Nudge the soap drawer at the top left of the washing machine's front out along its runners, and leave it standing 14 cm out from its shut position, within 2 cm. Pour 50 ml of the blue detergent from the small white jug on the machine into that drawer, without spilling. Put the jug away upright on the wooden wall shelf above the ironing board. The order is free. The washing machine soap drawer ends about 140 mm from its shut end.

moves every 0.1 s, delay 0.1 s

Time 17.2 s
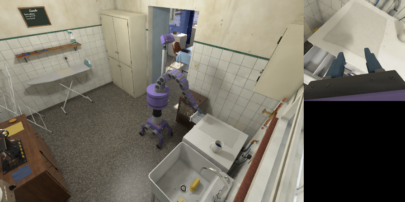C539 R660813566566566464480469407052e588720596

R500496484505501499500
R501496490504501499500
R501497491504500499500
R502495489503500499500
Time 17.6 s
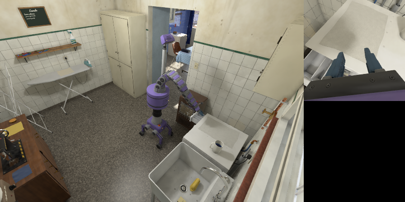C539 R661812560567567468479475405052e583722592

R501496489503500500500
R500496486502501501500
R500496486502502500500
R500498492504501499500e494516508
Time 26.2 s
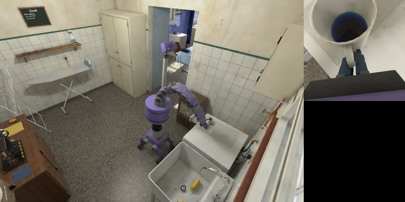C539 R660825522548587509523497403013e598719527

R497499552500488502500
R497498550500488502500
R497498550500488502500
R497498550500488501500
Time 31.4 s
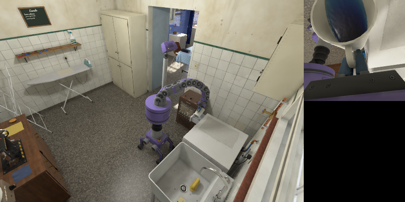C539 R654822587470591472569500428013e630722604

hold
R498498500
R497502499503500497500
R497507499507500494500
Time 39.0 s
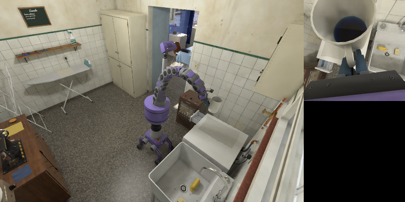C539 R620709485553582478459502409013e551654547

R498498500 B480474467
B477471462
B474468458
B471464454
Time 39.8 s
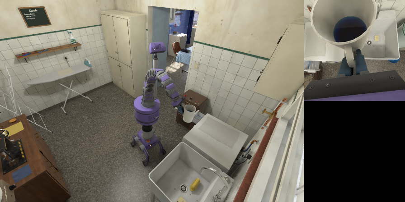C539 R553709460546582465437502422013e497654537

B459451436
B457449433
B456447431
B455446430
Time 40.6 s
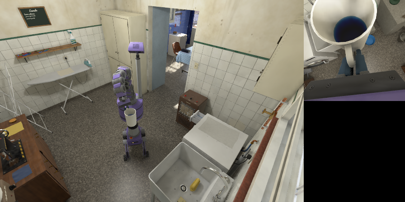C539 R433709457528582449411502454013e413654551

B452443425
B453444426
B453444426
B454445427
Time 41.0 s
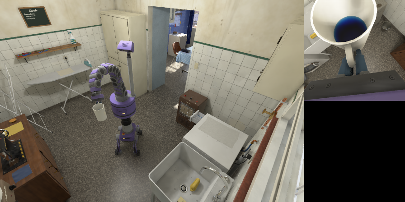C539 R371709477516582444403502476013e373654572

B454446429
B455447431
B457448433
B459450435
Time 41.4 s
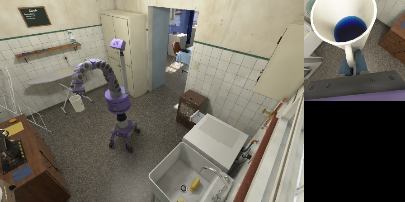C539 R317709508504582442400502497013e340654600

B461453438
B463455441
B465457444
B467460448
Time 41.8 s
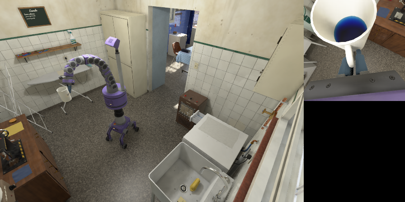C539 R274709548492582443402502518013e318654629

B470463452
B473467456
B476470461
B479473466
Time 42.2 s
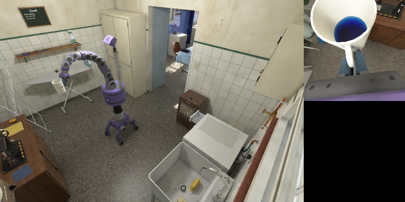C539 R250709579484582444405502531013e305654653

B482477470
B485481475
B488484480
B491488485
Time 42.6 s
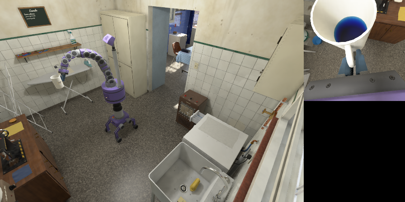C539 R239709596480581446407502538013e299654667

B494493491
B498497496
B502498497
B505497494
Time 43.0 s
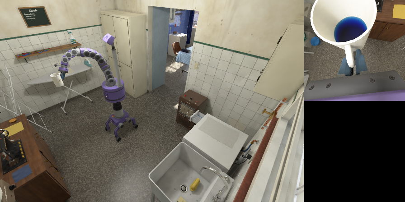C539 R236709602478582446408502540013e297654671

B509493489
B514490483
B519487477
B522484472
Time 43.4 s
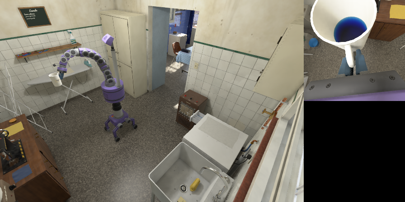C539 R227709605476582447410502544013e288654672

B526481467
B530478462
B533475458
B536473453
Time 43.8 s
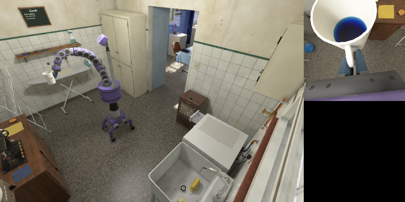C539 R197709618470582451416502555013e268654677

B540471449
B543468445
B545465441
B548462437
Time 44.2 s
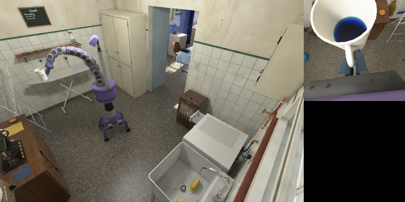C539 R165709638463582456425502566013e240654688

B550461435
B552460433
B554458430
B555457428
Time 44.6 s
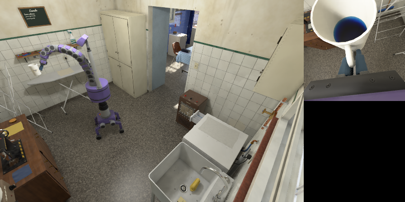C539 R121709678454582465442502581013e209654707

B556456426
B557454425
B558454425
B558454424
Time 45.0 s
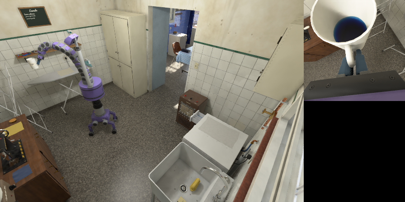C539 R092709720448582475459502591013e180654736

B558454423
B558454423
B557455425
B557455426
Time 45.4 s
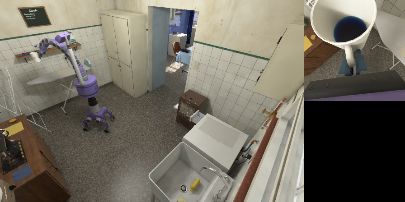C539 R068709776444582487481502598013e158654770

B556456428
B554457429
B552459431
B550461434
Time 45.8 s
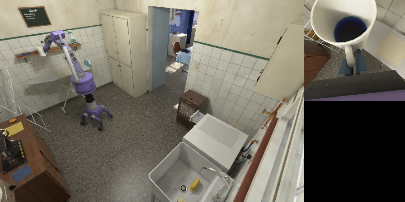C539 R058709833442582500503502600013e145654806

B548463438
B546465441
B543467444
B540469448
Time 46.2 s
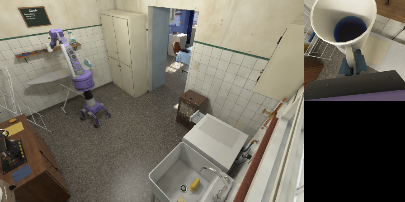C539 R061709887443582512524502597013e140654838

B537472453
B534475457
B530478461
B526481466
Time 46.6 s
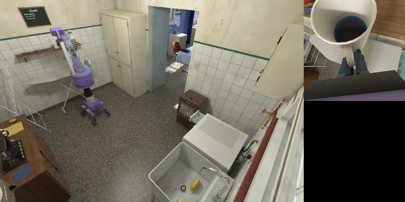C539 R068709918445582519535502594013e140654862

B522483471
B519486476
B515490482
B510493487
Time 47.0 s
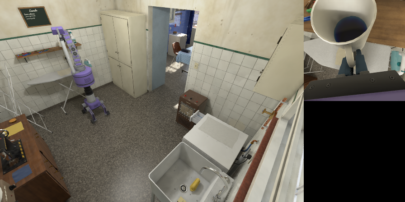C539 R075709939447582523543502590013e141654876

B506496492
hold
hold
hold
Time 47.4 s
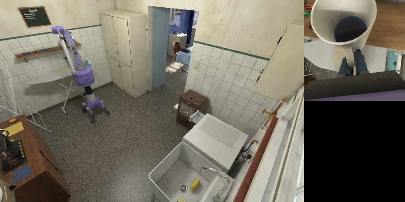C539 R076709944447582524545502589013e141654878

hold
hold
hold
R495499503
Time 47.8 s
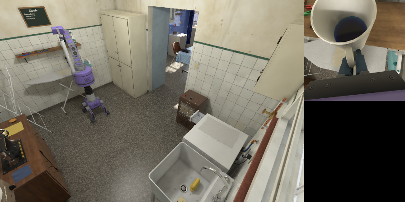C539 R076709943448582524545502589013e142654878

R488500509
R481503516501499500500
R477504519
R475506520502500501500
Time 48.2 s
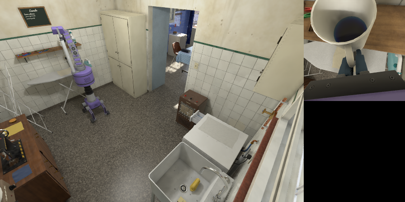C539 R068711949449582524544502590013e135658886

R477506519
R482509515
R487508512
R492508508501499501500
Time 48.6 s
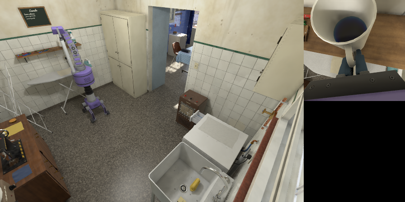C539 R059715956448582525544501590013e128664894

R496506506
R499502503501500501500
hold
hold
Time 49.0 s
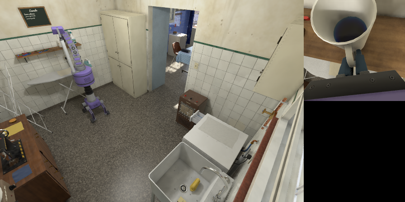C539 R057718958448582525543500590013e127666896

hold
hold
R501498499
R501501499
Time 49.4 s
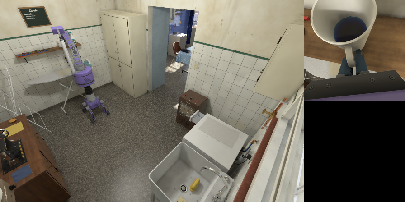C539 R057718958448582525543500590013e127666896

R501503499
R502503499
R502502498
R501502498
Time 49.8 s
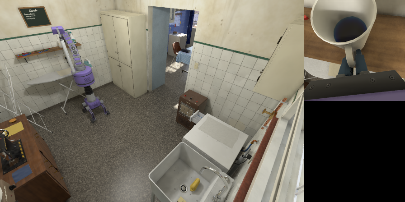C539 R057721958448581525544500590013e127666895

R501503498
R501497499500500500500
R500497500
hold
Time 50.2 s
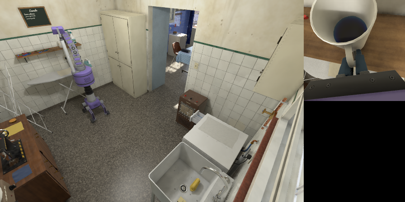C539 R057721958448582525544500590013e127667895

hold
hold
hold
R501499498500500499525
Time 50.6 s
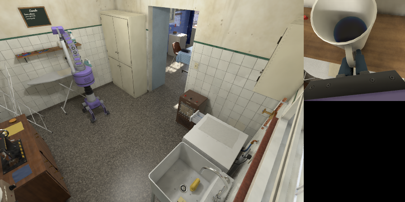C539 R057721958448581525544500590013e127667895

hold
R501499499
hold
hold
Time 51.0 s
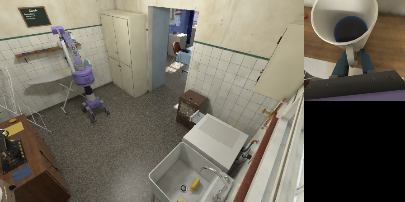C539 R057721958449582525544500590038e127667895

hold
R504496497
R511491494
R519485490
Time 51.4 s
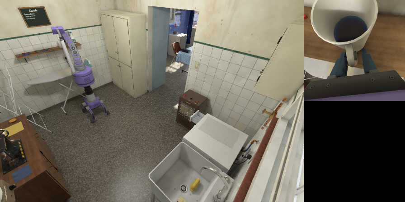C539 R058720958449582525544500590038e128665894

R527479486
R531477485
R532476484
R531476484
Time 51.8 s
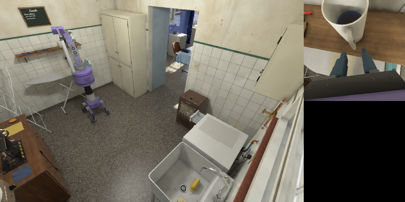C539 R070712952448582526544500590038e138657886

R530476485
R527478487
R522484489
R514490493
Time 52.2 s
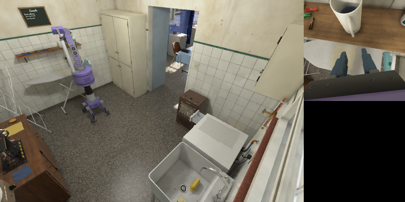C539 R083702946448581526544500590038e146651879

R507495497
R502498499
hold
hold
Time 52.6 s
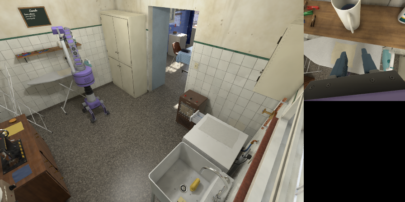C539 R084701945449582525544500590038e147651879

hold
hold
hold
hold
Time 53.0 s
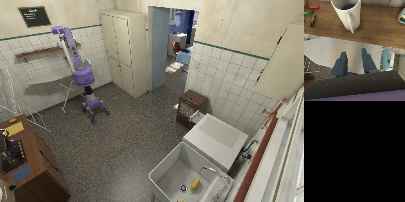C539 R084701945449582525544500590038e147651879

hold
hold
hold
hold
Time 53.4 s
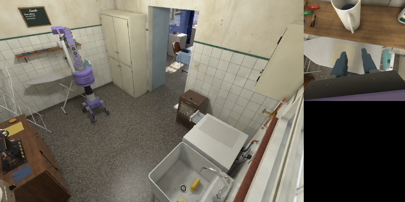C539 R084701945449582525544500590038e147651879

hold
hold
hold
hold
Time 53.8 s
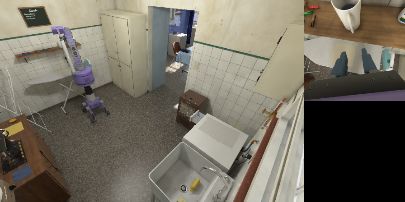C539 R084701945449582525544500590038e147651879

done
